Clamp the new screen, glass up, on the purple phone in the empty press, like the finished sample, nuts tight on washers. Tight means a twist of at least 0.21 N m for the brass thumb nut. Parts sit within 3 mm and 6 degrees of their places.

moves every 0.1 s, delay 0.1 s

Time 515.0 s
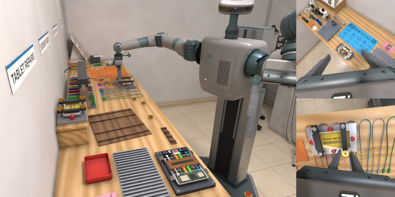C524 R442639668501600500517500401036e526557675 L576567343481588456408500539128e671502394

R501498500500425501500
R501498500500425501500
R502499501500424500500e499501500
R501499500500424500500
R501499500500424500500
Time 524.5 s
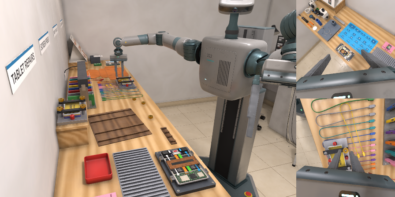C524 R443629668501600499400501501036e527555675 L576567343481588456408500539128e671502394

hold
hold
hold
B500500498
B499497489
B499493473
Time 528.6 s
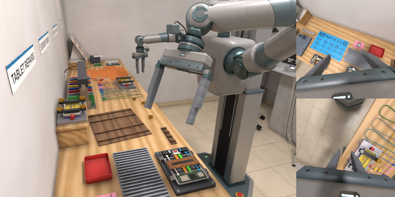C524 R483628688501600500424501435042e566555706 L516567375469588464424500565128e622502395

R499499470500475500500
R498499470500474500500
R498499470499475500500
R498499470499475500500
R498499469500475500500
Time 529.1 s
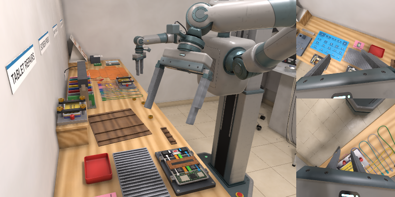C524 R483628677501600501448501415042e561556706 L516567375469588464424500565128e622502395

R498499469500475500500
R498499469500475500500
R498499470499475500500
R498499470499475500500
R498499470499475500500
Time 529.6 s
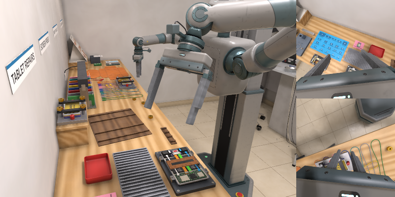C524 R482628664501600501483501401042e555556705 L516567375469588464424500565128e622502395

R498499469500475500500
R498499469500475500500
R498499470500475500500
R498499472499477500500
R499499477499481500500
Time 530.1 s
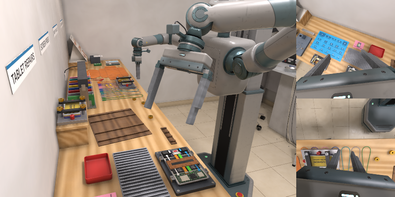C524 R481628653501600501514501401042e548558703 L516567375469588464424500565128e622502395

R500499483499486500500
hold
R501499495500496500500
hold
hold
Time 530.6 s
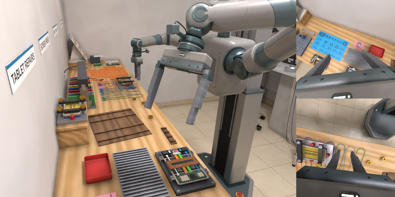C524 R480628646501600501535500406042e544558702 L516567375469588464424500565128e622502395

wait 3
R501500501
hold
hold
R500500497500497501500
R500500492500493501500
R499500485500487500500
R499499478500482500500
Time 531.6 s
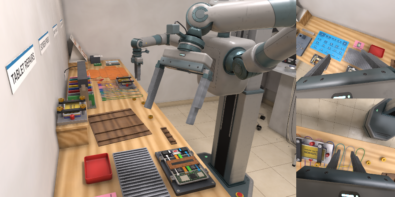C524 R480628645500600501538501408042e543558701 L516567375469588464424500565128e622502395

R498499474500478500500
R498499471500476500500
R498499470500475500500
R498499468500474500500
R498499468499474500500
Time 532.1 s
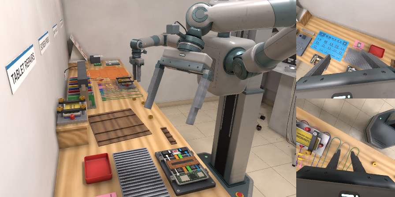C524 R479628635500600501563501422042e535560698 L516567375469588464424500565128e622502395

R498499468499474500500
R498499469499474500500e472502486
R498499469500474500500
R498499469500474500500
R498499469500474500500
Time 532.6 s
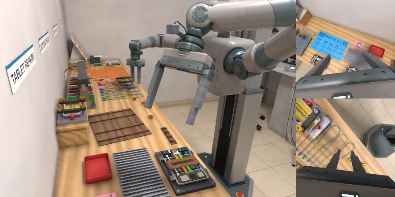C524 R478628623500600501586500449042e525562693 L516567375469588464424500565128e622502395

R498500469500474500500
R498501469500474500500
R498504469500474500500
R498506470499474500500
R499510472499475500500
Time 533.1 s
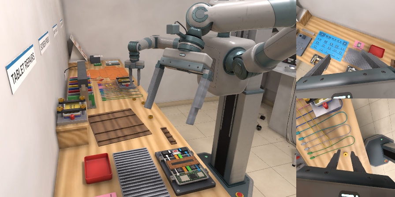C524 R477628610500600501598500483042e514563686 L516567375469588464424500565128e622502395

R499514476499476500500
R499517481500477500500
R499519487500479500500e487505488
R500519492500483500500
R500517496500486500500
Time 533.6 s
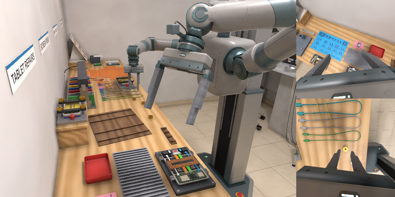C524 R476633601500600501599500513042e507566680 L516567375469588464424500565128e622502395

R501514498500490500500
R501512500499493500500
R501508500499496500500
hold
R501501501500499500500
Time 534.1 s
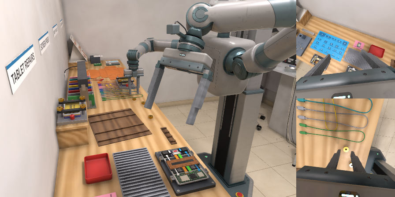C524 R476640600500600500596500529042e506568679 L516567375469588464424500565128e622502395

hold
hold
R501504501
R501509502
R501516503
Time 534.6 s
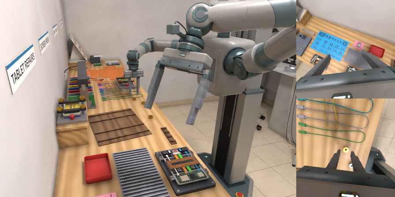C524 R476641600500600500595500530042e506568679 L516567375469588464424500565128e622502395

R501521503
R501523503
R501521502
R501516501
R501510500
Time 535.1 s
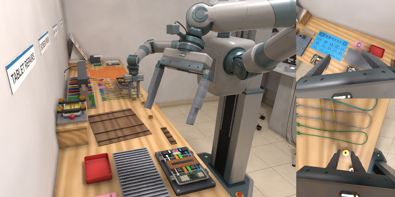C524 R476649601501600500595499530042e507571679 L516567375469588464424500565128e622502395

R501505500
hold
hold
R500500500500500501478
hold
hold
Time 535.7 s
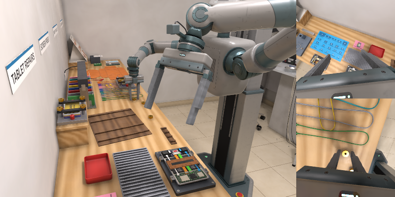C524 R476651601500600500595500530042e507572679 L516567375469588464424500565128e622502395

hold
hold
hold
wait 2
R501498501
R501493501500500500490
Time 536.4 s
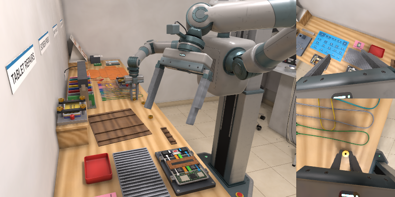C524 R476651601500600500595500530027e507572679 L516567375469588464424500565128e622502395

R501485501500499500500
R500471503500498500500
R499460509500496500500
R497453523500494500500
R495453538500492500500
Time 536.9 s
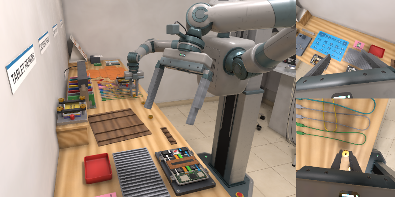C524 R476643602500600500594500533027e508569680 L516567375469588464424500565128e622502395

R493462553500491500500
R491473563500491500500
R490484569500491499500
R489492572501490500500
R489496573501490500500
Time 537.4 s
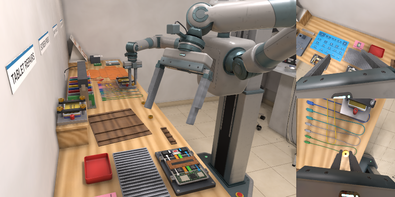C524 R472630624500600500590500544027e522563691 L516567375469588464424500565128e622502395

R489498574501490500500
R489498574501490500500
R489499574501490501500
R489499573500490501500
R490499573500491501500
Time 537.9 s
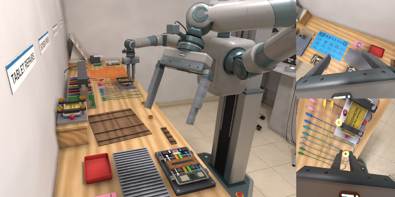C524 R468630650501600500584500555027e537560699 L516567375469588464424500565128e622502395

R490498573501491500500
R489498573501491500500
R489499570501491500500
R490499566501491501500
R492499559501492501500
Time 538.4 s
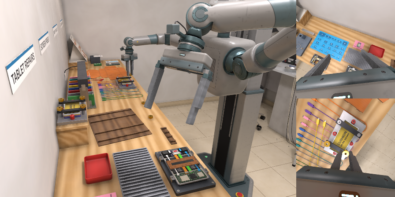C524 R462630681501600499575500566027e544558702 L516567375469588464424500565128e622502395

R493499551501493501500
R494499542501494501500
R495500533
R497503522501497500500
R499505513
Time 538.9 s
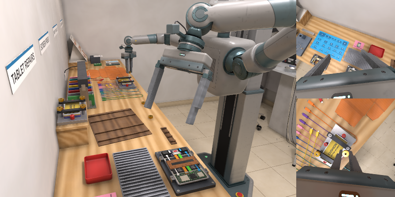C524 R459630699500600500570500572027e544558702 L516567375469588464424500565128e622502395

R500505505
hold
hold
R501499500
R501499500
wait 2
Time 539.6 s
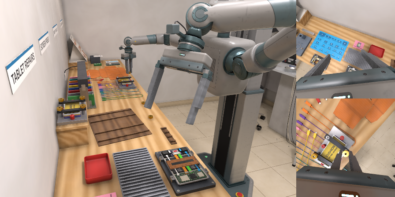C524 R459632702500600500569500573027e543558701 L516567375469588464424500565128e622502395

R502501500
R503503500
R503504500
R503504500
hold
R502501499
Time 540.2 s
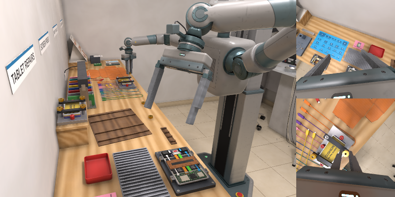C524 R459634702500600500569500573027e544558702 L516567375469588464424500565128e622502395

R501500499
hold
hold
R501499500
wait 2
R501500500
R501502499
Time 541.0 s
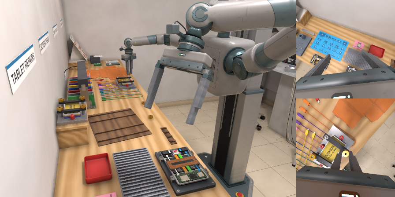C524 R459634702500600500569500573027e544558702 L516567375469588464424500565128e622502395

R501504499
R501505499
R501506499
R501506500
R501505500
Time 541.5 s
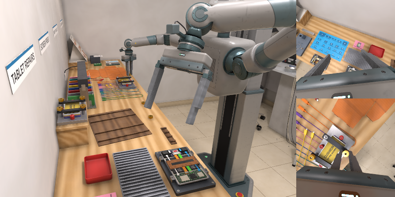C524 R459636702500600500569500573027e544559702 L516567375469588464424500565128e622502395

hold
hold
hold
R501499499500512500500
R501499499500526500500
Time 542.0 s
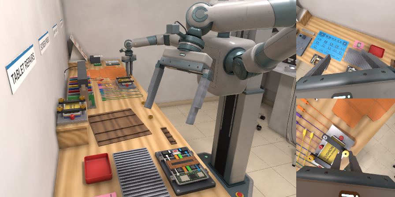C524 R459638702500600500569500573027e543559702 L516567375469588464424500565128e622502395

R501499499500544500500
R500499499500557501500
R500499499500566501500
R500499499500570501500
R500499499500572501500
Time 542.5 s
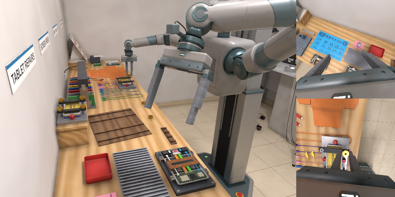C524 R459638702500600500597500524027e543559701 L516567375469588464424500565128e622502395

R500499499500571501500
R499499499500559501500
R499499499500544501500
R499499500500533501500
R499499500500527501500
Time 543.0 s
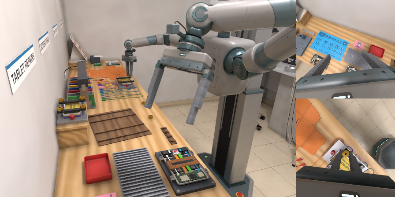C524 R459638702500600500579500438027e543558701 L516567375469588464424500565128e622502395

R499499500500525501500
R499499500500527501500
R499499500500539501500
R499499500500553501500
R499499500500564501500
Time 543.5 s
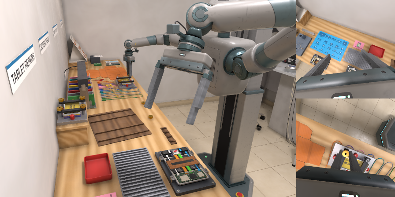C524 R459638702500600500546500411027e543558701 L516567375469588464424500565128e622502395

R499499501500570501500
R499499501500572501500
R499499501500573501500
R499499501500573501500
R499499501501574500500
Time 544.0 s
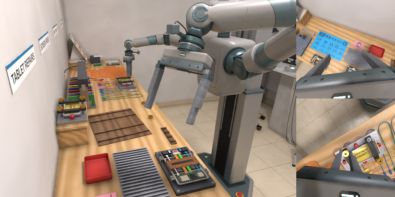C524 R459638702500600500455500410027e543558701 L516567375469588464424500565128e622502395

R500499501501574500500
R500499502501574500500
R500499502501573501500
R500499502501573501500e500504500 Le498500500
R501499501501573500500
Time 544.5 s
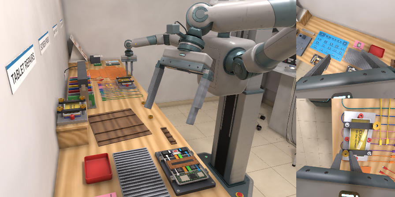C524 R459638702500600500402500479027e543558701 L516567375469588464424500565128e622502395

R501499501500575500500
R501499501500577500500
R501499501500572500500
R501499501500556500500
R501499501500538500500
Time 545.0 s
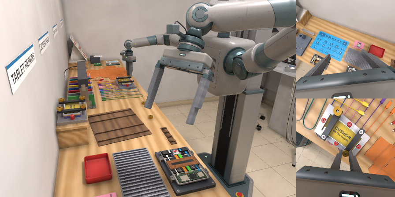C524 R459638702500600500435500576027e543559702 L516567375469588464424500565128e622502395

R501499501500524500500
R501499501500517500500
R501499501500514500500
R501499501500513500510
R501499501500510500509
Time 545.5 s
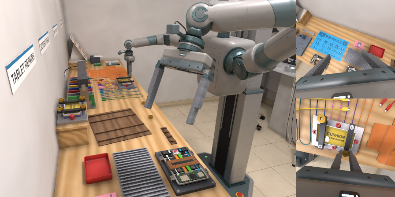C524 R459638702500600500463500593027e543559702 L516567375469588464424500565128e622502395

R502499501500507500500
R502499501500504500500
hold
R501499500
hold
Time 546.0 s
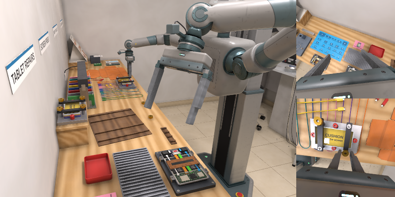C524 R459638702500600500471500596036e544558702 L516567375469588464424500565128e622502395

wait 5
R501498499
hold
hold
hold
R501499499500488500500
R501499499500474500500
R501499499500455500500
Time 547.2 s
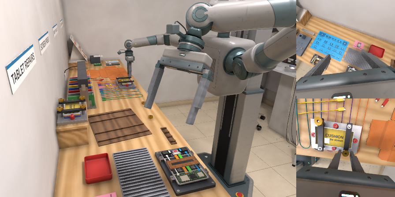C524 R459638702500600500469500595036e544558702 L516567375469588464424500565128e622502395

R501499500500441500500
R501499500500432500500
R501499500500428501500
R501499500500426501500
R501498500500426501500
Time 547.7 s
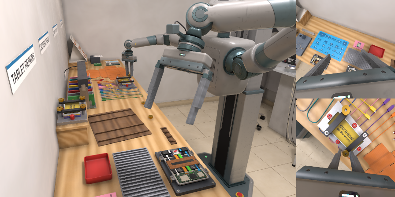C524 R459638702500600500412500548036e543558701 L516567375469588464424500565128e622502395

R500498500501425500500
R501499499501425500500
R501499499500425500500
R501499499500425500500
R501498500500426500500
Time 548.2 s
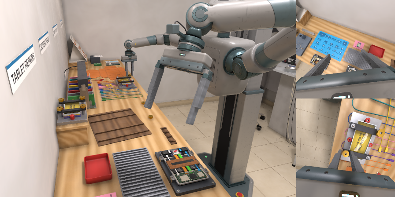C524 R459638702500600500408500460036e543558701 L516567375469588464424500565128e622502395

R501499500500426500500
R501499500500426500500
R500499500500425500500
R500499499500425500500
R501499500500425500500
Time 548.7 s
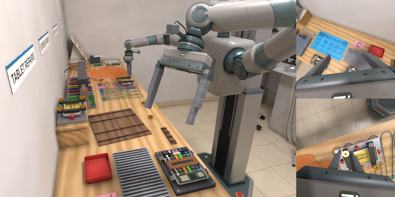C524 R459638702500600500496500400036e543558701 L516567375469588464424500565128e622502395

R501499500500425500500e500504500 Le497500500
R501498500500425500500
R501498499500424500500
R501499499500423500500
R501499499500424500500
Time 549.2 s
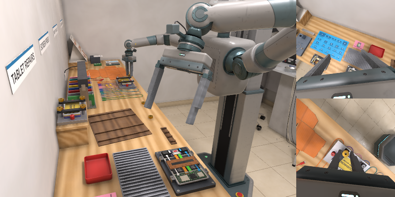C524 R459638702500600500582500443036e543559702 L516567375469588464424500565128e622502395

R501499500500425500500
R501498500500425500500
R500498500500425500500
R500498500500426500500
R501499499500427500500
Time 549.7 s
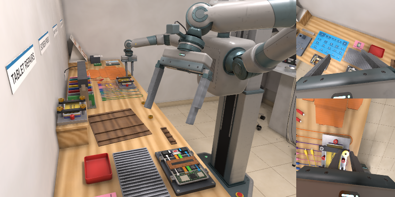C524 R459638702500600500591500541036e544558702 L516567375469588464424500565128e622502395

R501499499500436500500
R501499500500447500485
R501499500500464500500
R501499500500479500500
hold
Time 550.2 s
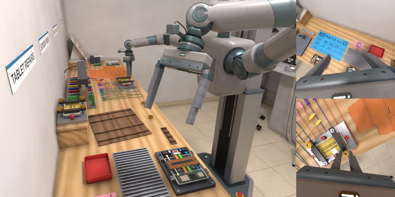C524 R459638702500600500532500595026e543558701 L516567375469588464424500565128e622502395

hold
R501499500500499500492
hold
hold
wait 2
R501499499500512500500
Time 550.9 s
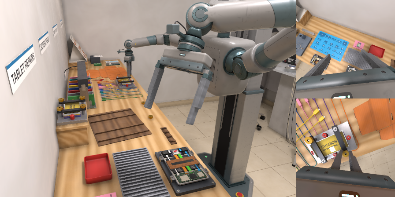C524 R459638702500600500524500597026e543558701 L516567375469588464424500565128e622502395

R501499499500527500500
R501499499500545500500
R501499499500559500500
R501499499500568500500
R501499499500572500500
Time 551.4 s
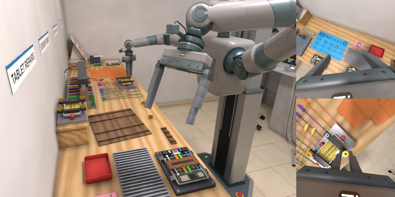C524 R459638702500600500567500575026e543558701 L516567375469588464424500565128e622502395

R501499499500574500500
R501499499500574500500
R501499499500575500500
R500499499500575500500
R500499499500575500500
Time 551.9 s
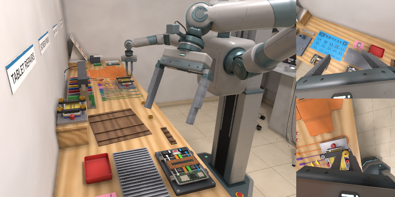C524 R459638702500600500600500494026e543558702 L516567375469588464424500565128e622502395

R500499499500574500500e498505500 Le499499500
R500499499500574500500
R500499499500576500500
R500499499500580501500
R500499499500578501500
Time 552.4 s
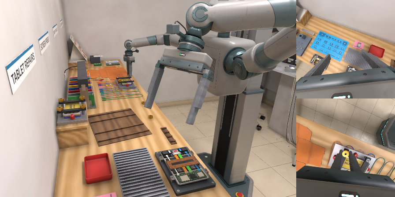C524 R459638702500600500540500408026e543559701 L516567375469588464424500565128e622502395

R500499500500576501500
R500499500500573501500
R499499500500560501500
R499499500500545501500
R499499500500534501500
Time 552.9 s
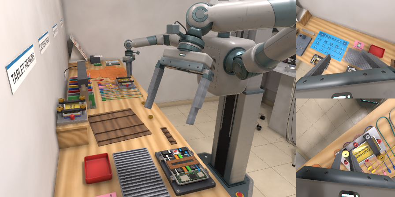C524 R459638702500600500448500414026e543559701 L516567375469588464424500565128e622502395

R499499500500528501500
R500499500500526501500
R500499500500527501500
R500499500500540501500
R500499500500554500500
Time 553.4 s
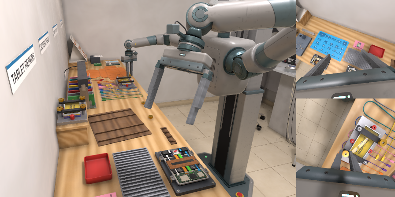C524 R459638702500600500419500441026e543558701 L516567375469588464424500565128e622502395

R500499500500566500500
R500499500500571500500
R500499500501573500500
R500499500500574500500
R500499500500575500500
